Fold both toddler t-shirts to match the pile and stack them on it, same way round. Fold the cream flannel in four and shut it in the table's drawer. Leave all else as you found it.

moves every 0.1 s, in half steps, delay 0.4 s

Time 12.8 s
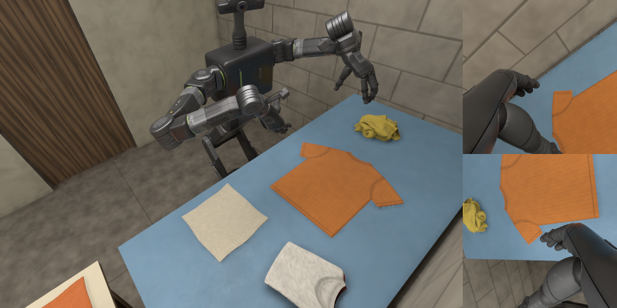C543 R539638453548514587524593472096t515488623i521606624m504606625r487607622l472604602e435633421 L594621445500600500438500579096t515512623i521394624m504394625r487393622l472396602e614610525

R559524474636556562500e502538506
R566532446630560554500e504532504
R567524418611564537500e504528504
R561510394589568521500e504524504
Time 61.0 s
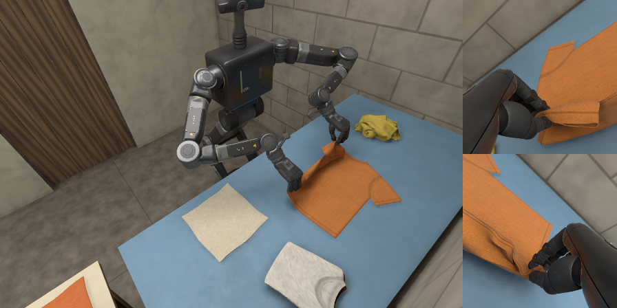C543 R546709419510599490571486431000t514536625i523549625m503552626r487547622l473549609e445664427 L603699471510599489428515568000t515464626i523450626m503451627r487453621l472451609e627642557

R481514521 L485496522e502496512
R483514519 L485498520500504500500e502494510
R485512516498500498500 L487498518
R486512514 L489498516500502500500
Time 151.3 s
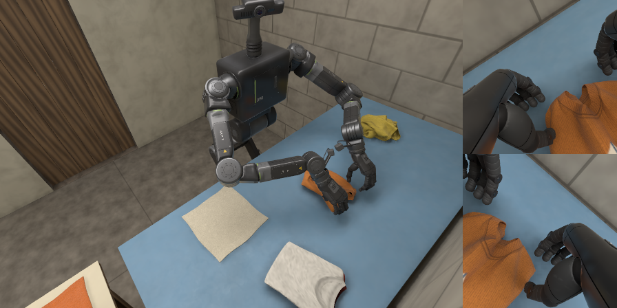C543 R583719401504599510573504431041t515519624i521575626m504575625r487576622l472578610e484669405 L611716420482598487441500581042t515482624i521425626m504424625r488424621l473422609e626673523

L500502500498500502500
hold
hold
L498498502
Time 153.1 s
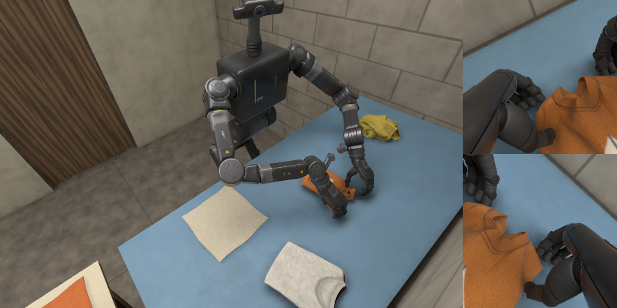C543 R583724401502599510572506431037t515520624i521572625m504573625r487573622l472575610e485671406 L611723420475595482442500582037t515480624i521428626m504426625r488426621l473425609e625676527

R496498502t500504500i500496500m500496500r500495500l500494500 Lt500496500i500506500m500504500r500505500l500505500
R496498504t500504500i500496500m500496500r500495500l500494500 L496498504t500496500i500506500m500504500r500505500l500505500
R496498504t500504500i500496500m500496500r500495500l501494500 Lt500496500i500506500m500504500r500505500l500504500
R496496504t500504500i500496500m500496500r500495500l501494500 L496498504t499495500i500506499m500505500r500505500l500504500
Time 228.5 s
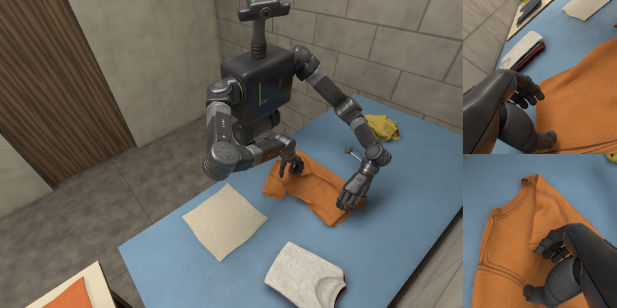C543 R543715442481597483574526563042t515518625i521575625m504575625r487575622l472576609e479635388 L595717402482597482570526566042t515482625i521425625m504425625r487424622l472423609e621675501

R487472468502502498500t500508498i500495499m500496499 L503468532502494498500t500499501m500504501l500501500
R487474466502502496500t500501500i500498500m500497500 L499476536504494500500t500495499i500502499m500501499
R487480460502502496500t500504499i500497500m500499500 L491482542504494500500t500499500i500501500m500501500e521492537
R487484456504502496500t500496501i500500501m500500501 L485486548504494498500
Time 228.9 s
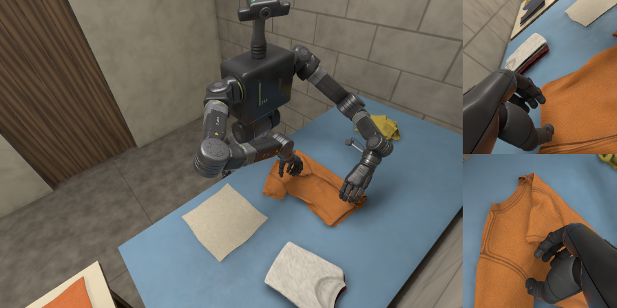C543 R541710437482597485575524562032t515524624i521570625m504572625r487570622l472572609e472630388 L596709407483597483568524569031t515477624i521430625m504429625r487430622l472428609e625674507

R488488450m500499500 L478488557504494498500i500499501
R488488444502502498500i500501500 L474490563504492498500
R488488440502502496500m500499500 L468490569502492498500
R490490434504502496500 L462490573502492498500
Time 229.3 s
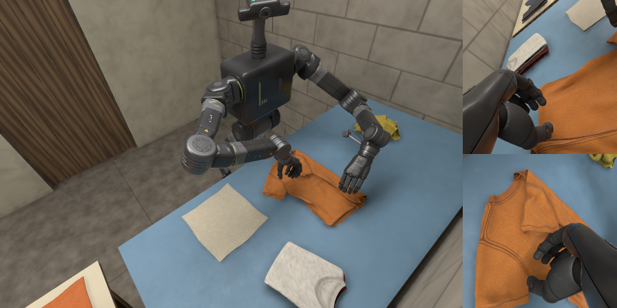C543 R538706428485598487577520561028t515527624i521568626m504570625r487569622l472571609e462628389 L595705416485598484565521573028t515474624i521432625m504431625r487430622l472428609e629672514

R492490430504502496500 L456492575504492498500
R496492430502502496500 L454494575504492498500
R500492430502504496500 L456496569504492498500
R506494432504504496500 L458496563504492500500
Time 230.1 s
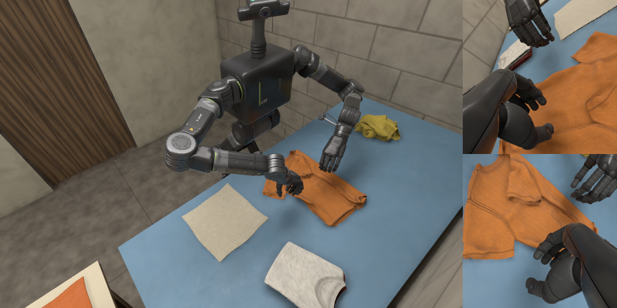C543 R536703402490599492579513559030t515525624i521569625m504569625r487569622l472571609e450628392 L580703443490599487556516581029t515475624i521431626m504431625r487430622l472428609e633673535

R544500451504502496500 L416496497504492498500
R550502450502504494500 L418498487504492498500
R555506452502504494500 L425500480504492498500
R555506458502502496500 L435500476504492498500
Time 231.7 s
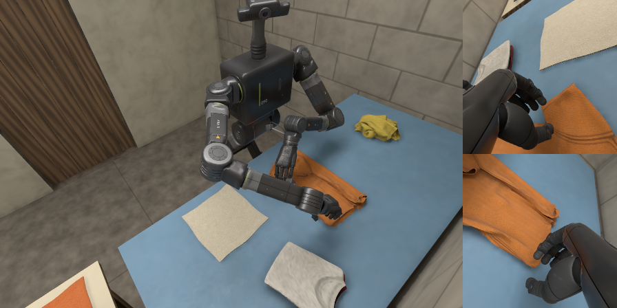C543 R568709383501600501583499555030t515525624i521569625m504569625r487569622l472571609e478637388 L532708431498600496540505592029t515475624i521431626m504431625r487430622l472428609e602691501

L484504491
R506500508500500498500 L494500498
hold
hold
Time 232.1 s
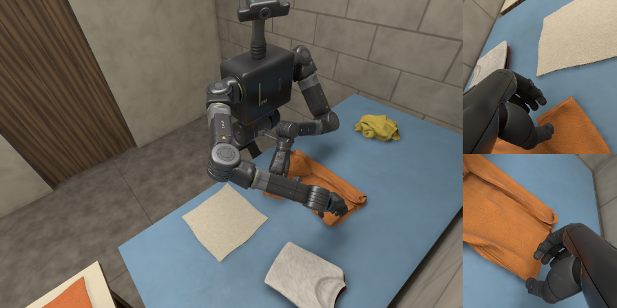C543 R573711387502600502584498554030t515525624i521569625m504569625r487569622l472571609e483638388 L527710427498600497537504593029t515475624i521431626m504431625r487430622l472428609e595691496

hold
hold
hold
L502498502
L504498502
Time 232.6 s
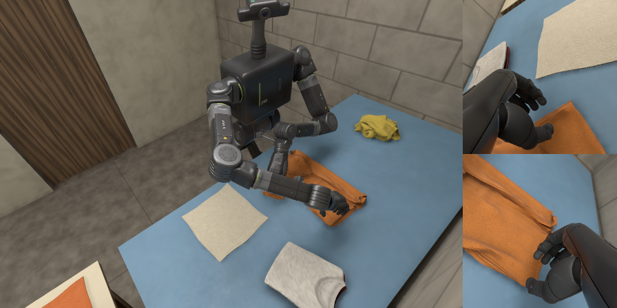C543 R574711387503600502584497554030t515525624i521569625m504569625r487569622l472571609e484639388 L526710426498600496537504593029t515475624i521431626m504431625r487430622l472428609e594691495

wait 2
L500498504
hold
Le514484490
Le533462477
Le547446467
L500498502e545440463
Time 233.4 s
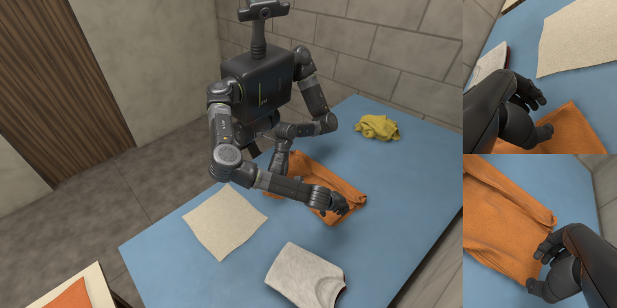C543 R574711387503600502584497554030t515525624i521569625m504569625r487569622l472571609e484639388 L527710426498600496537504593029t515475624i521431626m504431625r487430622l472428609e595691495

Le543436463
Le537432463
Le533432465
Le521450475
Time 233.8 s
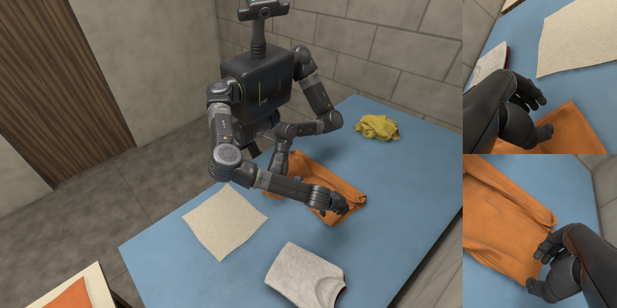C543 R574711387503600502584497554030t515525624i521569625m504569625r487569622l472571609e484639388 L527710426498600496537504593029t515475624i521431626m504431625r487430622l472428609e602682490

hold
hold
hold
R502504504 L500506502
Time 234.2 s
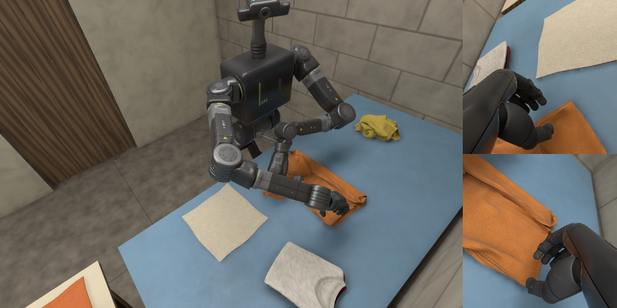C543 R574711387503600502584497554030t515525624i521569625m504569625r487569622l472571609e484638388 L526710426498600496537504593029t515475624i521431626m504431625r487430622l472428609e609670483

R502512504500498500500 L500514500
R504520506 L500522498
R504522506500496500500 L498526496
R506526506500496500500 L498530496
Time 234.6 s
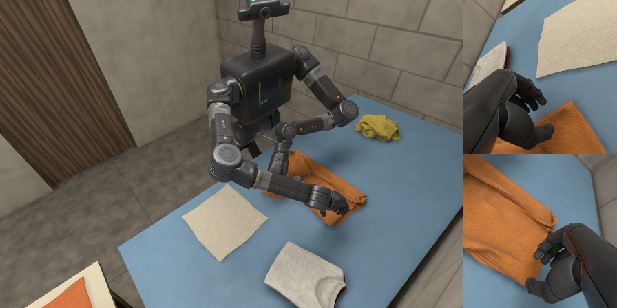C543 R574712388503600502584497554030t515525624i521569625m504569625r487569622l472571609e484639389 L526710426498600496537504593029t515475624i521431626m504431625r487430622l472428609e609670483

R506528506500496500500 L498532496498498500500
R506528508500496500500 L498530498
R506524508500496500500 L498530498
R504520506 L498524498
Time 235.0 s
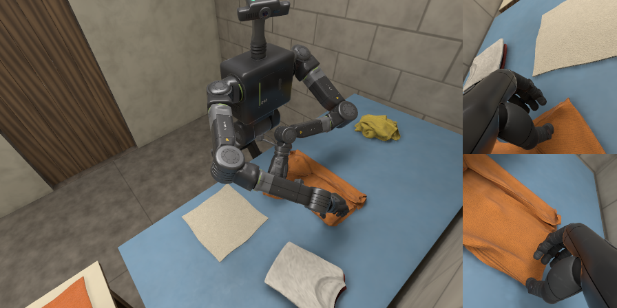C543 R575717388502600502582497557030t515525624i521569625m504569625r487569622l472571609e486642389 L526717425498600496537504593029t515475624i521431626m504431625r487430622l472428609e607672484

R504516504500498500500 L498518498
R502510504 L498510500
hold
hold
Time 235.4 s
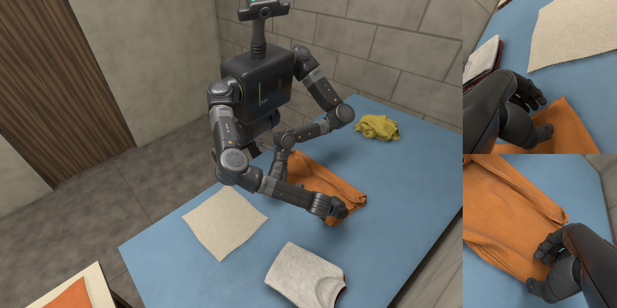C543 R576722389502600502581497558030t515525624i521569625m504569625r487569622l472571609e488646390 L526722424498600496536504593029t515475624i521431626m504431625r487430622l472428609e606675486

L502498502500498498500
hold
L500496502500500500500
hold
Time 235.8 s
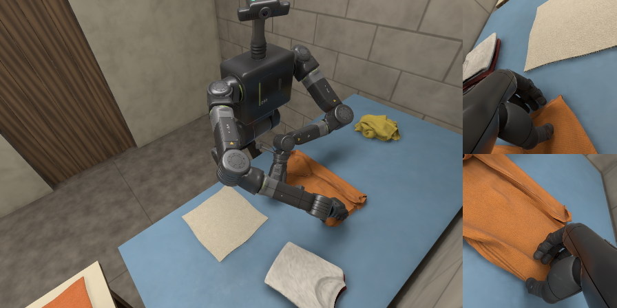C543 R576723389502600503581497559030t515525624i521569625m504569625r487569622l472571609e489647391 L525724424498600496536505593029t515475624i521431626m504431625r487430622l472428609e605676486

hold
R500498502 L500500502
R500500502
R500502502 L500502502
L500502502
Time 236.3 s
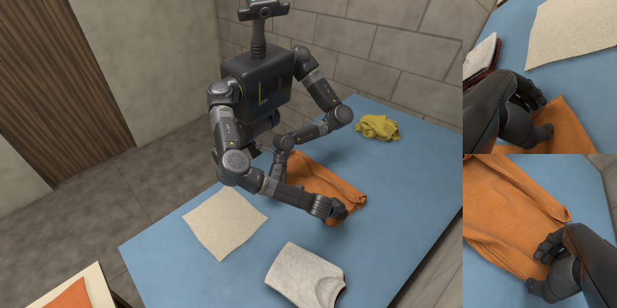C543 R576723389502600503581497559030t515525624i521569625m504569625r487569622l472571609e489647391 L525723424499600496535504593029t515475624i521431626m504431625r487430622l472428609e605676486

R500500502 L500504504
R500502502
R500502504 L502502502
R500502504 L502502502
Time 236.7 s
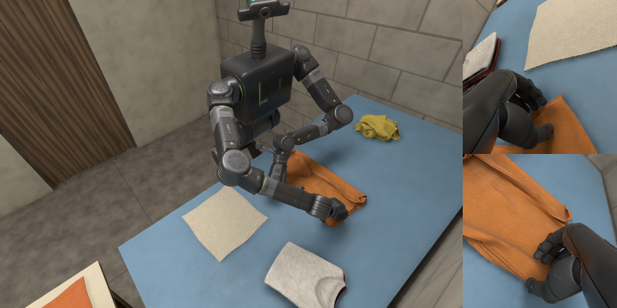C543 R576724389502600503581497559030t515525624i521569625m504569625r487569622l472571609e489647391 L525724423499600496535504593029t515475624i521431626m504431625r487430622l472428609e605676486

L500504502
R500502502 L500504502
Lt500501500
hold
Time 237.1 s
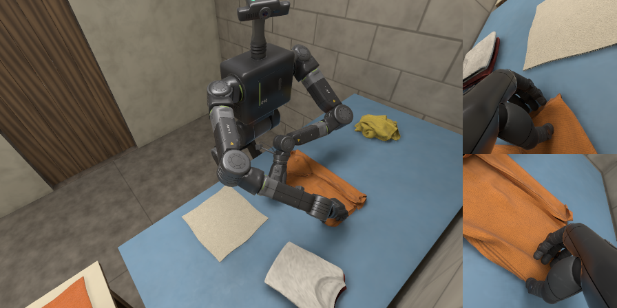C543 R576725389502600502581497559030t515525624i521569625m504569625r487569622l472571609e489648391 L526725424498600496536504593029t515475624i521431626m504431625r487430622l472428609e605677486

L502502502
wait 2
R502500504t500505500i500495500m500495500r500495500l500495500 L502502504t500496501i500506500m500505500r500505500l500505500
R504500506 L502502506
R506500506t500505500i500495500m500495500r500495500l500495500 L502502506t500496500i500506500m500505500r500505500l500505500
R506500506t500505500i500495500m500495500r500494500l500495500 L502502506t500494500i500507500m500505500r500505500l500505500
R506500506i500495500m500495500r500495500l500495500 L502502506t500494500i500506500m500505500r500505500l500505500
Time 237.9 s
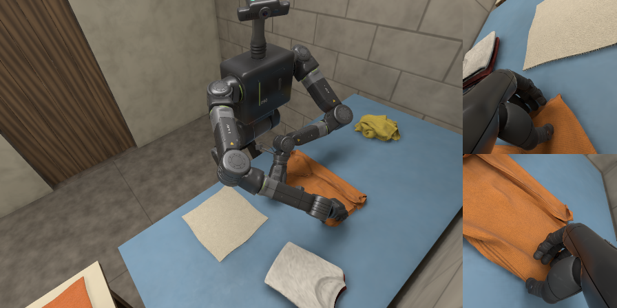C543 R576725389503600502581496559028t515525624i521568625m504568625r487568622l472570609e489648391 L525725424499600496536504593028t515475624i521432626m504432625r487431622l472429609e605677486

R506500506t500504500i500495500m500495500r500494500l500495500 L502502506t500495500i500507500m500505500r500505500l500505500
R506500506498500500500t500505500i500495500m500495500r500494500l500495500 L504502506t500494500i500507500m500506500r500505500l500505500
R506500506t500505500i500495500m500495500r500494500l500495500 L502502508t500493500i500507500m500506500r500505500l500505500
R506500506t500505500i500495500m500495500r500494500l500495500 L502502508i500508499m500506500r500505500l500505500
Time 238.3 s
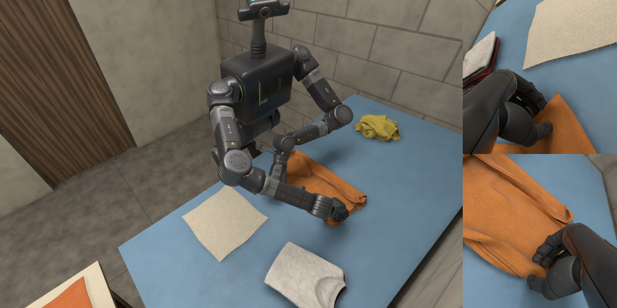C543 R578725390502600503581496559015t515531625i521561625m504561625r487561622l472563609e490648391 L526725424499600496536504593015t515470625i521441626m504439626r487438622l472436609e605677487

R506500506t500506500i500495500m500495500r500494500l501495500 Lt500493499i500507498m500506499r500505500l500505500
R504502506t499506500i500494500m500495500r500494500l501495500 L502502506t500492499m500506499r500505500l500505500
Rt499508499i500494499m500495500r500495499l500495500 Lt500495499i500503499m500506499r500506500l500505500
R502502504t500504499i500494499m500494500l500495500 Lt501493498i499504499m500502499r500506500l501506500
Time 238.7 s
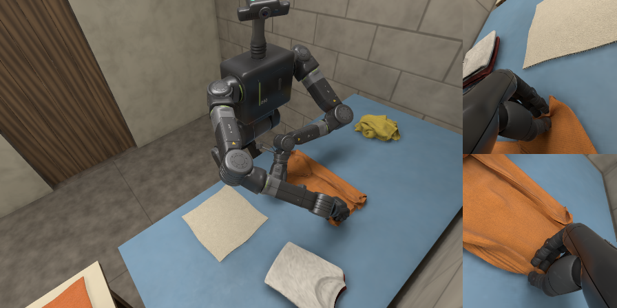C543 R579725391503600502581497559004t516535625i521554626m504554625r487553622l472556609e491648391 L526725425499600496535504593001t515464625i521449626m504446626r487445622l472443609e606677487

Rt500510497i500495498m500498499 Lt501486496i499508497m501503498
R500502502t501517495i499492497m500497498 Lt502480493i498511495m501504497
Rt501523492i499490496m501496497 Lt502479493i498513495m501505498
Rt501524492i499488496
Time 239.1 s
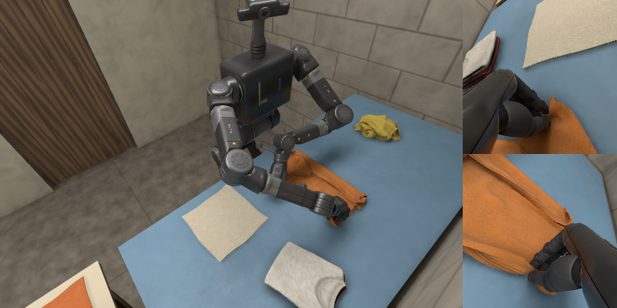C543 R580724392503600502581497559001t515534626i521551626m504550626r487547621l472550609e492648391 L526725425499600496535504593000t515463625i521449626m503449626r487452622l472450610e606677487

R500500502
hold
Lm500505497
Rm500494497
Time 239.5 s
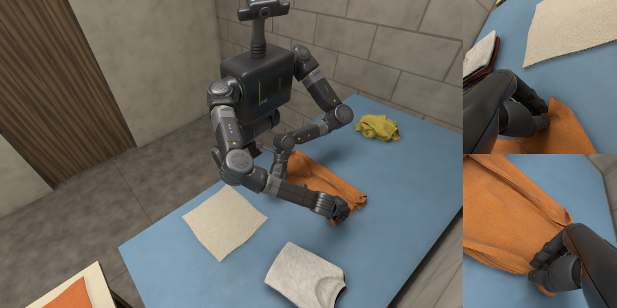C543 R580724391503600502581497559000t516536626i522552626m504551626r487547621l472549609e492648391 L526725425499600496535504593000t514462625i520448626m504449626r487453622l473452609e606677487

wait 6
R500498502 L500494504
R500496502 L502488504
R500494502 L502480504
R502492504 L504476504498502500500
R502490504498500502500 L506472508498504502500
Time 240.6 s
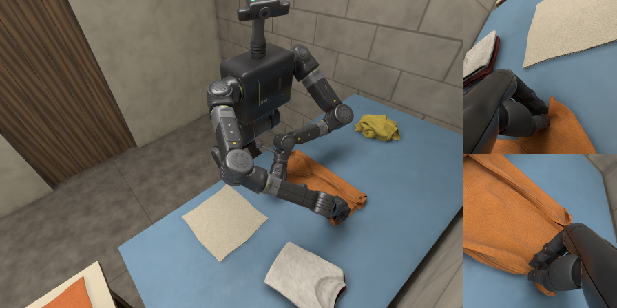C543 R580724391503600502581497559000t516537626i522552626m504552626r487547621l472549609e492648391 L526724426499600496535504593000t514462625i520448626m504449626r487453622l473452609e606677487

R504488504496500504500 L508470510496504502500
R504488506496500504500 L512470512496506504500
R506488506496500506500 L514468516496508504500
R506488506494500508500 L519466519496510504500
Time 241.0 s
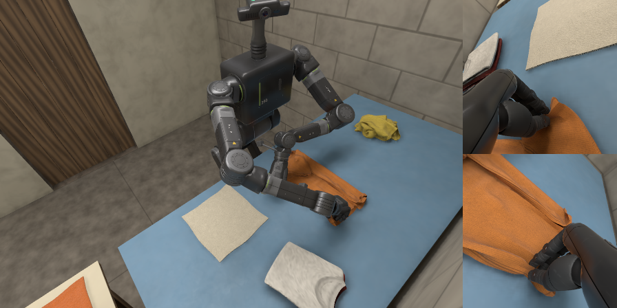C543 R580723392502600501581498559000t516537626i522552626m504552626r487547621l472549609e492647391 L527720426498600495537505593000t514462625i520448626m504449626r487453622l473452609e608676487

R508486508492500508500 L523466521494512506500
R508486510492500510500 L529466525492516506500
R510488514492500512500 L533468529492518508500
R512488514490500514500 L537470533490520508500e557468544
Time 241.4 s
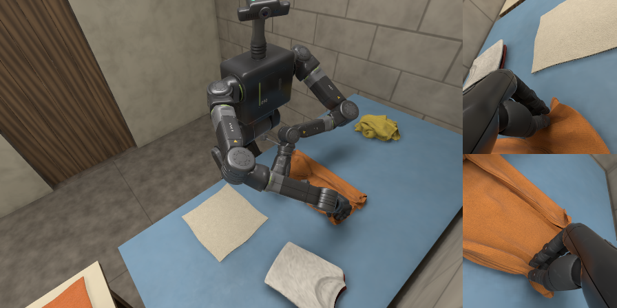C543 R581722392498600499581503559000t516537626i522552626m504552626r487547621l472549609e494645391 L530714428495600493541508591000t514462625i520448626m504449626r487453622l473452609e613673490

R512490514488500514500 L539474535490520510500
R514488512487500516500 L541476539488524510500
R514488514487500516500 L543480541488524510500
R514492514487500518500 L547484541488526510500
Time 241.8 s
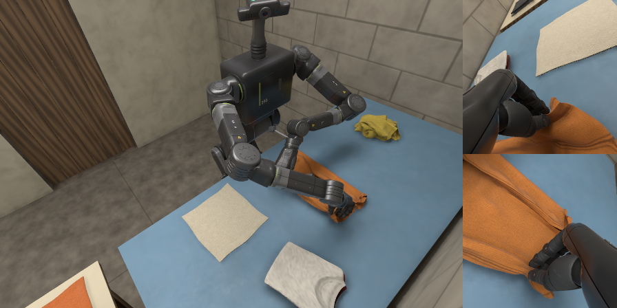C543 R582719394489599492580514558000t516537626i522552626m504552626r487547621l472549609e499640391 L537708434488599487552517584000t514462625i520448626m504449626r487453622l473452609e623668497

R516494513487500516500e551474518 L547490541488526512500
R514496514487500518500 L545496541488526512500
R514494514487500516500 L543500539488524512500
R510498512490500514500 L535502531490520510500
